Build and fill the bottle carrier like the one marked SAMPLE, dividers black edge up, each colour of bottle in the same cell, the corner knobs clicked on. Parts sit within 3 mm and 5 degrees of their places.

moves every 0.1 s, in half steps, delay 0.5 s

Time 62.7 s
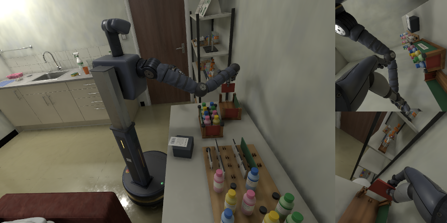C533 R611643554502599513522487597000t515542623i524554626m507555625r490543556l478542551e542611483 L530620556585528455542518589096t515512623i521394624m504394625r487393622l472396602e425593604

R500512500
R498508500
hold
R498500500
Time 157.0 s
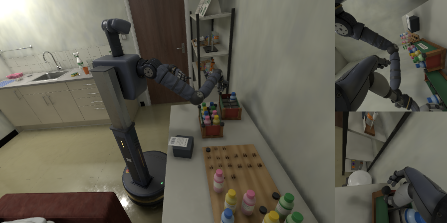C533 R597657557501600500565499576032t515523625i524570625m506571625r490540566l479539560e534620476 L530620556585528455542518589096t515512623i521394624m504394625r487393622l472396602e425593604

hold
hold
Rt500507500i500496501m500495500
hold
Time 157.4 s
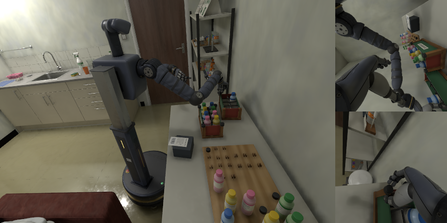C533 R597659558501600500565499576032t515523625i524570625m506571625r490540566l479539560e533621476 L530620556585528455542518589096t515512623i521394624m504394625r487393622l472396602e425593604

Rt500507500i500495500m500495500
Rt500506500i500493500m500495500
Rt500501500i500493500m500495500
Rt500504498i500498499m500499499
Rt501505498m500499499r500501498l500501498
hold
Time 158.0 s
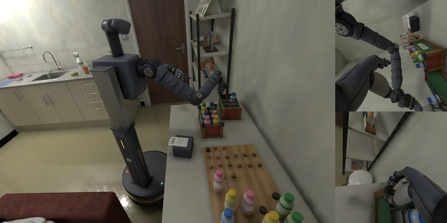C533 R597659558501600500565499576025t515527625i524568626m506567625r490540566l479539560e533621476 L530620556585528455542518589096t515512623i521394624m504394625r487393622l472396602e425593604

Rr500500498
Rr500500498l501500498
hold
hold
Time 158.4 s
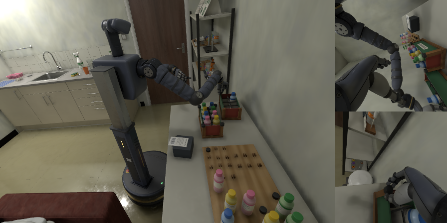C533 R597659558501600500565499576021t515528625i524564626m506565626r490540566l479539560e533621476 L530620557585528455542518589096t515512623i521394624m504394625r487393622l472396602e425593604

hold
R500496500
R500492500
R500486500
R500482500
R498482500
R498490502i499498500
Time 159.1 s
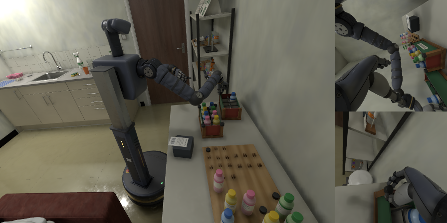C533 R597659558500600500565500576021t515529625i524565625m506565626r490540563l479539556e533621476 L530620556585528455542518589096t515512623i521394624m504394625r487393622l472396602e425593604

hold
R500500500t499501500
Rt499502501i500496500m500495500r500500503l500500503
hold
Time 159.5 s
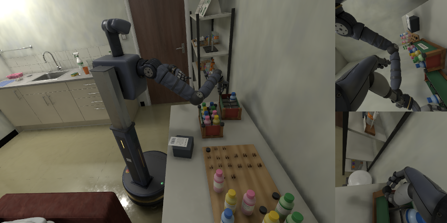C533 R597657557501600500565499576018t516531624i524564625m506564625r490540563l479539556e534620476 L530620556585528455542518589096t515512623i521394624m504394625r487393622l472396602e425593604

Rt500503500i500496500m500495500
Rt500504500i500496500m500495500
Rt500505500i500496500m500495500
Ri500495500m500495500
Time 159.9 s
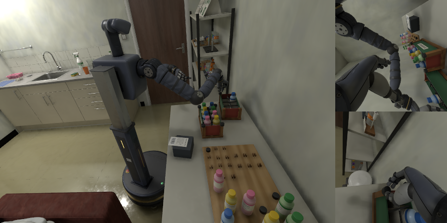C533 R597656558501600500565499576014t515533624i523562625m506563625r491540563l479539557e534620476 L530620557585528455542518589096t515512623i521394624m504394625r487393622l472396602e425593604

Rt500504500i500495500m500495500
R499488494t500491500i500508500m500509500
R498466479500506500500t500481500i500518500m500519500
R496450457500512500500t500480500i500520500m500520500
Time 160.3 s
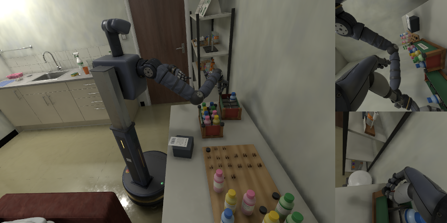C533 R597656558501600500565499576006t515537624i524558625m506557625r490540566l479539559e534620476 L530620557585528455542518589096t515512623i521394624m504394625r487393622l472396602e425593604

R493444429500518500500i500513500
R490448411500524500500
R490454402500528500500
R490460402500528502500
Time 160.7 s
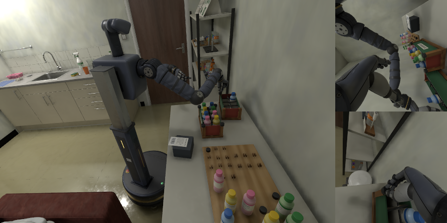C533 R597654557500600500565500576006t515536625i524557625m506557625r490540566l479539559e534619475 L530620557585528455542518589096t515512623i521394624m504394625r487393622l472396602e425593604

R488464400500528502500
R486468398498528502500
R486472398498530502500
R484476397498530500500
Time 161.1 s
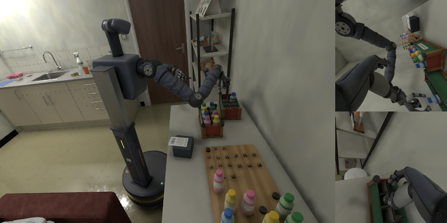C533 R595641538501600501578499563039t515519625i524574625m506574625r490540566l479539559e529617461 L530620556585528455542518589096t515512623i521394624m504394625r487393622l472396602e425593604

R485478395498530500500
R483480393500530502500
R483482395500530502500
R482486397500530502500
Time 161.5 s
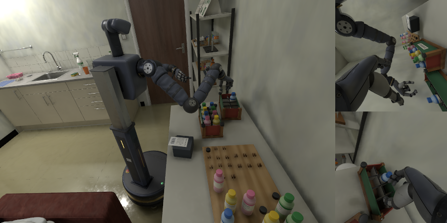C533 R593634516501600501590499544040t515519625i524574625m506574625r490540566l479539559e520620453 L530620557585528455542518589096t515512623i521394624m504394625r487393622l472396602e425593604

R481488397500530502500
R479490394498530500500
R479490394498530500500
R479492396500530502500
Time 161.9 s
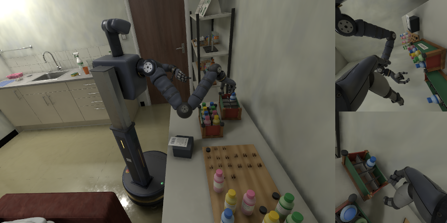C533 R589629493501600500597499523040t515519625i524574625m506574625r490540566l479539559e510624447 L530620556585528455542518589096t515512623i521394624m504394625r487393622l472396602e425593604

R477496396500530502500
R477498396498530500500e463498481
R474498398498530500500e465496481
R474498398500530500500e468496484
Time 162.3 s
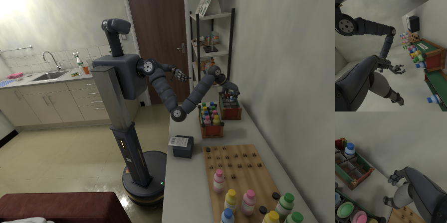C533 R586627472501600500600499503040t515519625i524574625m506574625r490540566l479539559e503625444 L530620556585528455542518589096t515512623i521394624m504394625r487393622l472396602e425593604

R474500398500530500500
R472504397498530502500
R472504397498530502500
R470504397500530500500
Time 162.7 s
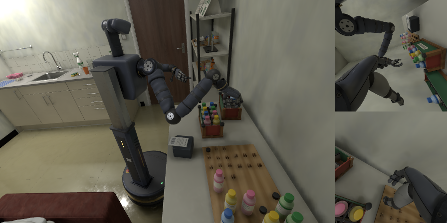C533 R580626446501600500597500477040t515519625i524574625m506574625r490540566l479539559e493626440 L530620556585528455542518589096t515512623i521394624m504394625r487393622l472396602e425593604

R470506399500530500500
R470508399498530500500
R470510399498530500500
R468512400500530500500
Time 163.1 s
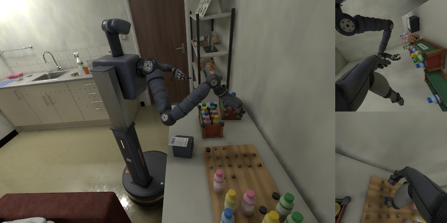C533 R574626423500600500590500456040t515519625i524574625m506574625r490540566l479539559e488625437 L530620556585528455542518589096t515512623i521394624m504394625r487393622l472396602e425593604

R468514400500530500500
R466514400498530500500
R466514400498530500500
R465516402498528502500
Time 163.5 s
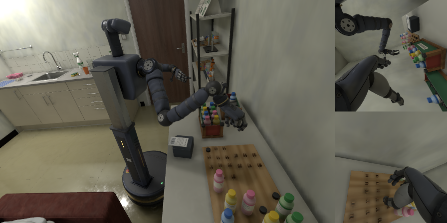C533 R569628404500600500579500439040t515519625i524574625m506574625r490540566l479539559e485624435 L530620556585528455542518589096t515512623i521394624m504394625r487393622l472396602e425593604

R465520404498528502500
R465522402498530500500
R465526404498530500500
R465530406498528500500
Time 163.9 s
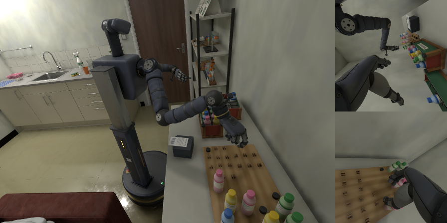C533 R560631378500600501561500421040t515519625i524574625m506574625r490540566l479539559e483620432 L530620556585528455542518589096t515512623i521394624m504394625r487393622l472396602e425593604

R464536408498528500500
R468540421498524500500
R478542443498518500500
R488534467498510500500
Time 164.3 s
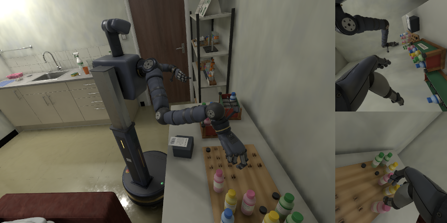C533 R553636357500600501542501409040t515519625i524574625m506574625r490540566l479539559e485614428 L530620556585528455542518589096t515512623i521394624m504394625r487393622l472396602e425593604

R496516487
hold
hold
hold
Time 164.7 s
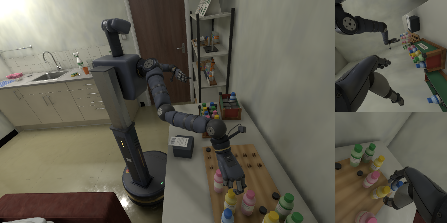C533 R546645340500600501525501403040t515519625i524574625m506574625r490540566l479539559e489607425 L530620556585528455542518589096t515512623i521394624m504394625r487393622l472396602e425593604

hold
Re513508506
Re520512512
hold
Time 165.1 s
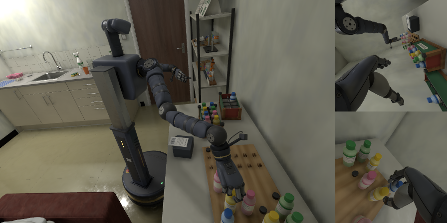C533 R545647338500600500524500403040t515519625i524574625m506574625r490540566l479539559e490607425 L530620557585528455542518589096t515512623i521394624m504394625r487393622l472396602e425593604

hold
hold
R499506504500502500500t500503500i500498500m500498500
R501516506t500506500i500495500m500495500
R501530504i500495500m500495500
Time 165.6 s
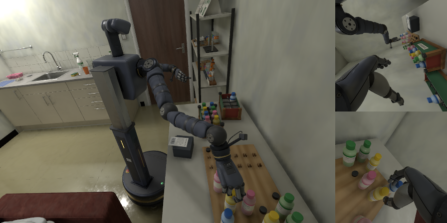C533 R545647338500600500524500403040t515519625i524574625m506574625r490540566l479539559e492608427 L530620556585528455542518589096t515512623i521394624m504394625r487393622l472396602e425593604

R502538502t500505500i500495500m500495500
R500528500t500505500i500495500m500495500
Ri500495500m500495500
Rt500505500i500495500m500495500
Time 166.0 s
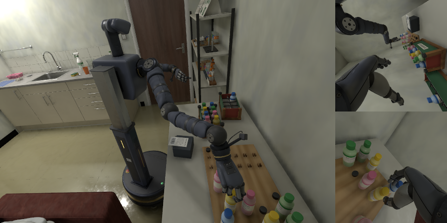C533 R545648338500600500523500403039t515519625i524574625m506574625r490540566l479539559e492609427 L530620556585528455542518589096t515512623i521394624m504394625r487393622l472396602e425593604

Rt499500500i500499500m500497500
Rt500507498i499497499m500497498
Rt501515496i499494498m500494497r500500497l500500497
Rt502518495i499493498m500493497
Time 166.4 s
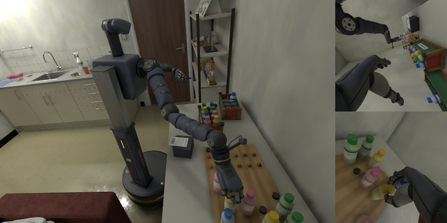C533 R545654339500600500523500403026t515526625i524568625m506567625r490540566l479539559e493610428 L530620556585528455542518589096t515512623i521394624m504394625r487393622l472396602e425593604

Rt501513496i499494498m500495498
Rt501513496i499493498m500494498r499500497l501501498
Rl501501498
Rr500500497l501501498
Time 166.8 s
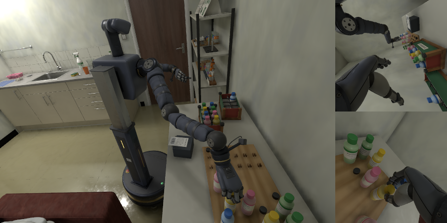C533 R545654339500600500523500403022t515527625i524565626m506564625r490540566l479539559e493610428 L530620556585528455542518589096t515512623i521394624m504394625r487393622l472396602e425593604

Rr500501497l500500498
R500494502
R500468502r500501497l500500498
R500436500
R500410500i499492498m500493497r500501498l500501498e502478488
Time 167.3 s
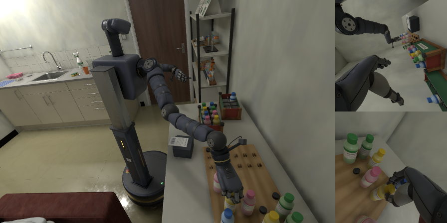C533 R545655339500600500523500403020t515529624i524565625m506565625r490540561l479540555e493610428 L530620556585528455542518589096t515512623i521394624m504394625r487393622l472396602e425593604

R501394506t501514496m500492497
R503388517500496500500t501516496i499491498
R507394528500492502500t502518494i499490497m499491496r499501499
R512408547500486502500
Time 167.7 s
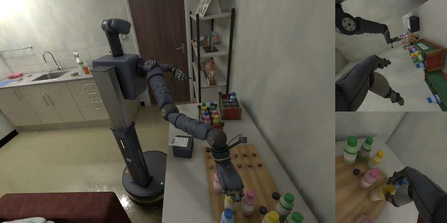C533 R546650339500600500523500403020t515529624i524565625m506565625r490541558l479540553e492610428 L530620556585528455542518589096t515512623i521394624m504394625r487393622l472396602e425593604

R520422569502478500500
R522448588502474500500i498491497m500491497
R526472600502470500500
R529490605502468500500
